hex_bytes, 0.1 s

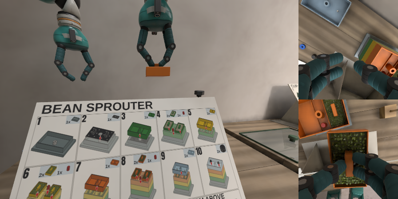R 18 -46 302, 1 100 0, 100 -1 5, 7, tips 0 -11 145, 12 13 146, -12 13 146. L -250 -10 356, 1 100 0, 78 0 62, 15, tips 0 17 146, 12 -15 147, -12 -15 146. Base. Camera 312, 0 20 98, 100 0 0

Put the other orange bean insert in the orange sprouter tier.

800800800800800800FFF800800800800800800800800800800800800800800800E158008008008008008008008008008317E989E
